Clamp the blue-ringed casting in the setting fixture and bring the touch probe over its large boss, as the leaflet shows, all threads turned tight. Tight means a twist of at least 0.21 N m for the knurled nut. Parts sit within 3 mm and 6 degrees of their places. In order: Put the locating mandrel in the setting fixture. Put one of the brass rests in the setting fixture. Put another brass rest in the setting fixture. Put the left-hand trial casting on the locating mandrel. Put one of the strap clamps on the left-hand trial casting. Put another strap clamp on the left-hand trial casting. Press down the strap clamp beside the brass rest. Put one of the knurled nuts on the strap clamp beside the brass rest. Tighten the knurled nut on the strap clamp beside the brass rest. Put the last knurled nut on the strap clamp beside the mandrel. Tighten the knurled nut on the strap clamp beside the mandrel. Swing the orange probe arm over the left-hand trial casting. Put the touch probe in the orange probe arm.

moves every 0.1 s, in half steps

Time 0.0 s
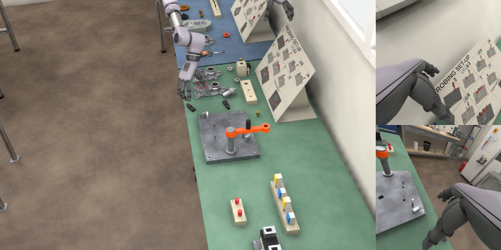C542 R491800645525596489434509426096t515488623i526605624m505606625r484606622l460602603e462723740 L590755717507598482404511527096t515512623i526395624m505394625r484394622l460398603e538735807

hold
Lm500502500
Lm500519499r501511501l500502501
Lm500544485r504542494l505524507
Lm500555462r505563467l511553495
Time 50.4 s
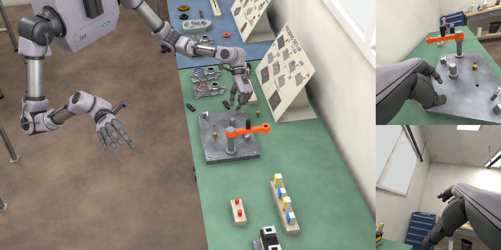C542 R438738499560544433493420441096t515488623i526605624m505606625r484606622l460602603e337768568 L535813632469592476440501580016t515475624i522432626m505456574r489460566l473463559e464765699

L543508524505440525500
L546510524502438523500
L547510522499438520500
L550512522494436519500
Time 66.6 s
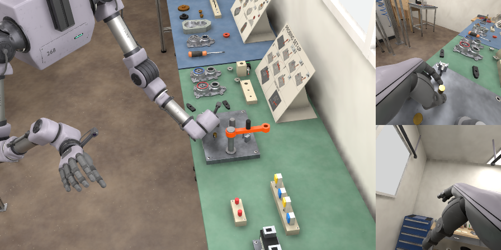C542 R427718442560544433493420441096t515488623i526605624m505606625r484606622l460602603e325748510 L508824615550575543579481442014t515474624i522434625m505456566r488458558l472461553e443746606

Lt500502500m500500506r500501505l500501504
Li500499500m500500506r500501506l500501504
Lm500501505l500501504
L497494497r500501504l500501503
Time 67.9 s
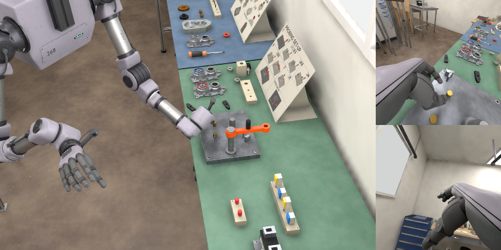C542 R427718442560544433493420441096t515488623i526605624m505606625r484606622l460602603e325748510 L503816610550575543579481441016t515475624i522432625m505457574r489460566l473462559e434750608

L500500500
Lt499501501i500498501m500500501
Lt499508502i501489503m500499512r500501505l500501502
Lt499521502i502478502m500489532r500498526l501503515
Lt500530500i503469499m500460547r498471551l499490539
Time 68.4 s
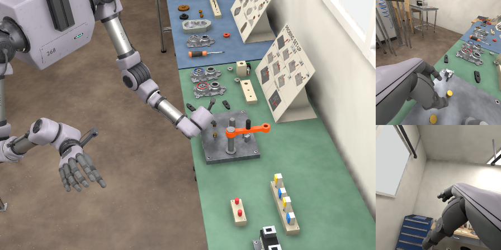C542 R427718442560544433493420441096t515488623i526605624m505606625r484606622l460602603e325748510 L503816610550575543579481442040t514489626i524416628m505453597r489461583l474465568e434750608

Lt501527497m500441537r496443549l492457546
Lt501518497i502485497m500449518r495442528l487437528
Lm500476502r496460505l490450507
Lm500490500r498482498l494473495
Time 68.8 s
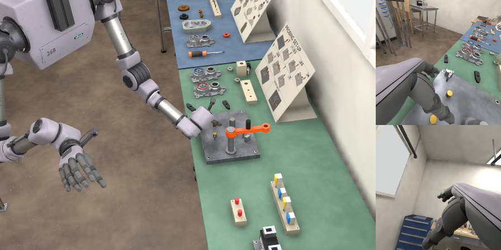C542 R427718442560544433493420441096t515488623i526605624m505606625r484606622l460602603e325748510 L503816610550575543579481441096t515512623i526395625m505397625r484399623l462404606e434750608

Lm500496500l498491496
L501496498498498499500t500494501i500504501m500503500r500500499l500499500
L504482495493490486500t500490502i499508501m500509500r501506500l501504502
L508468491488482471500t500488501i499510501m500512500r501509500l501506503
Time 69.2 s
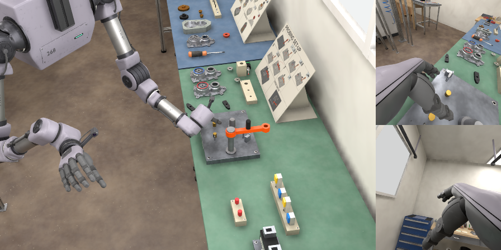C542 R427718442560544433493420441096t515488623i526605624m505606625r484606622l460602603e325748510 L503813609553573543580473446089t515505624i525401626m505401625r484399622l461403606e433750609

L510454488483474459500t500489500i499510500m500511500r501510500l502508503
L513444485481466452500t500498500i500500499m500499500r501507500l501504502
L514438483478462449500t500495500i500503500m500502500r501507500l501504501
L514438483475462449500t500497500i500501500m500502500r500501500
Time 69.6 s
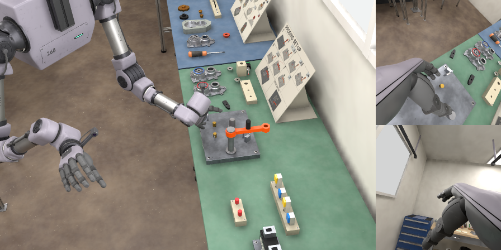C542 R427718442560544433493420441096t515488623i526605624m505606625r484606622l460602603e325748510 L507800606565558548574439473076t515497625i525407625m505406625r485409622l463410609e427752611

L516438482473464452500i499506500r500503500
L517440483471464454500i500501500m500501500r500502500
L520440483470464453500t500492500i500504500m500502500
L517438483468462454500t499500500i500501500
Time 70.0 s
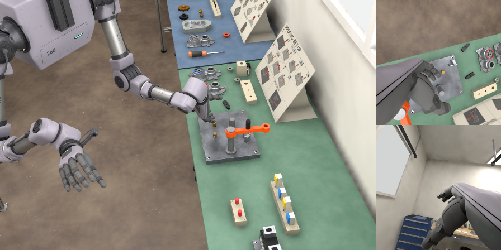C542 R427718442560544433493420441096t515488623i526605624m505606625r484606622l460602603e325748510 L511786602570546555550414509066t515492625i524411625m505410625r485411622l463411609e424753612

L517438483464462456500t500498500i500502500m500501500
L519438484463466460500t500504500m500501500l500502501
L520438483460466460500m500501500
L521436481458466460500
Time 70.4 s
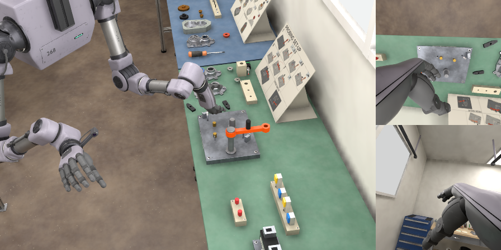C542 R427718442560544433493420441096t515488623i526605624m505606625r484606622l460602603e325748510 L515772599567542561515412544068t515494625i524412625m505411625r485411622l464413610e423753612

L520436483455468463500l500499500
L519436484454470465500
L519438484451470468500
L519438484448472471500
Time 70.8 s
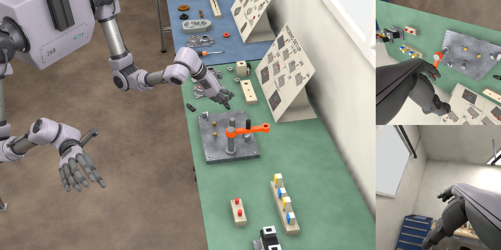C542 R426718442560544433493420441096t515488623i526605624m505606625r484606622l460602603e325748510 L519759595564548560481434573068t515495625i524412625m505411625r485411622l463411609e423754613

L520436486446476471500
L519438487444478473500
L519438487442480476500
L519438487440484480500
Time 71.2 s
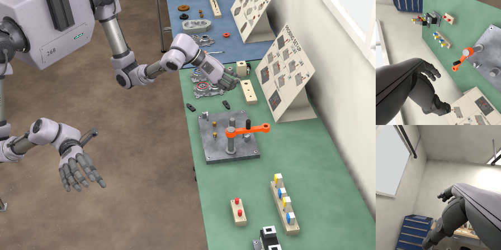C542 R426718442560544433493420441096t515488623i526605624m505606625r484606622l460602603e325748510 L523745592565560547458476588068t515495625i524412625m505411625r485411622l463411609e425754617

L520436489438488483500
L520438489437490485500
L520440489434494488500
L519442490434498490500
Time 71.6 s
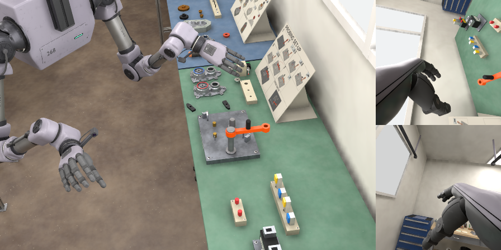C542 R426718442560544433493420441096t515488623i526605624m505606625r484606622l460602603e325748510 L527732588569570520452523585068t515495625i524412625m505411625r485411622l463411609e431754630

L518442492436502495500
L518446492439506497500
L514458493452506498500
L510476495469504499500
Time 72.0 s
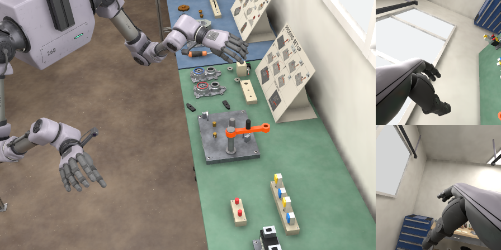C542 R427718442560544433493420441096t515488623i526605624m505606625r484606622l460602603e325748510 L531721585571570490455555570068t515495625i524412625m505411625r485411622l463411609e439750651

L505490497484504500500
hold
hold
hold
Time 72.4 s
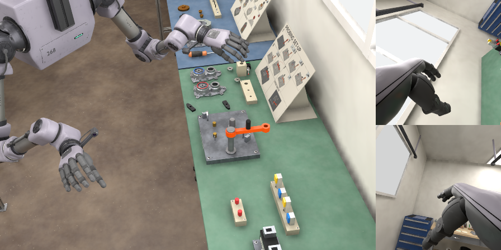C542 R426718442560544433493419441096t515488623i526605624m505606625r484606622l460602603e325748510 L531721585570569486456558568068t515495625i524412625m505411625r485411622l463411609e441748655

B500500501
B500500511
B500500527
B500499545
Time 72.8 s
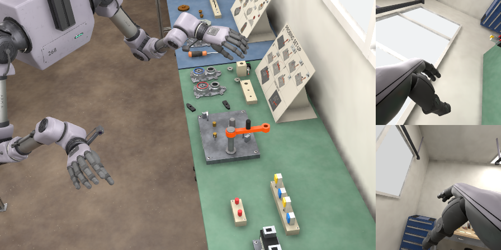C542 R435718445563544436497419441096t515488623i526605624m505606625r484606622l460602603e328748509 L531721594571569489453558566068t515495625i524412625m505411625r485411622l463411609e438748658

B500499556
B500499560
B500500557
B500500545
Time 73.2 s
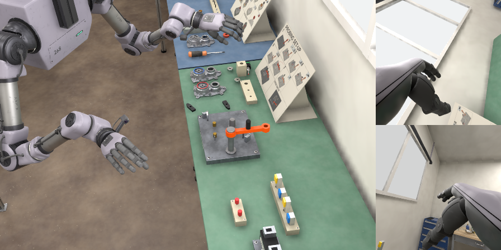C542 R459718459573544448507419441096t515488623i526605624m505606625r484606622l460602603e344748503 L529721622572569502442559557068t515495625i524412625m505411625r485411622l463411609e426748669

B500500527
hold
hold
hold
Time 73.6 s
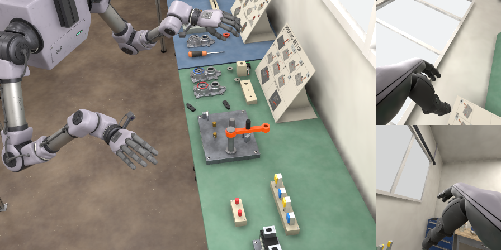C542 R463718462575544450508419441096t515488623i526605624m505606625r484606622l460602603e348748502 L528721626572569504441558555068t515495625i524412625m505411625r485411622l463411609e423748672

hold
hold
L497512516495494509500
L493528536489486519500
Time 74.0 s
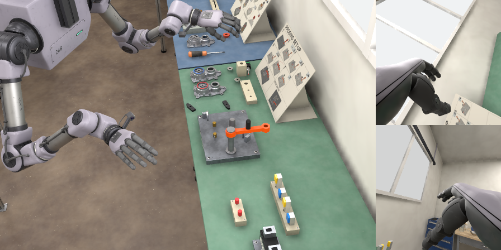C542 R463718461575544450508419441096t515488623i526605624m505606625r484606622l460602603e348748502 L528723629569573504436557552068t515495625i524412625m505411625r485411622l463411609e423747673

L488544556482478530500
L485558572476470537500
L483568583473464540500
L482570585473460540500
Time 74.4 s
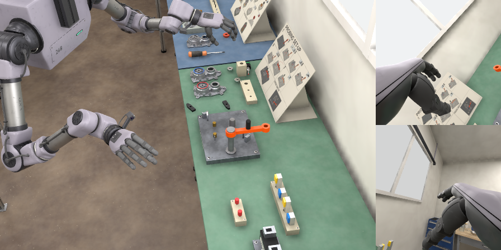C542 R463718462575544451509420441096t515488623i526605624m505606625r484606622l460602603e348748502 L523737645545589503413543525068t515495625i524412625m505411625r485411622l463411609e421735695

L482572585474454539500
L482574585476452537500
L482576585478448534500
L482576588479446530500
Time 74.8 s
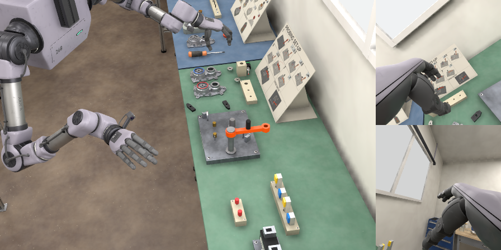C542 R463718462575544450509420441096t515488623i526605624m505606625r484606622l460602603e348748502 L519753663520598498403519484068t515495625i524412625m505411625r485411622l463411609e421715712

L480578584482444527500
L479580588485442524500
L477582581487440521500
L477582581490438521500
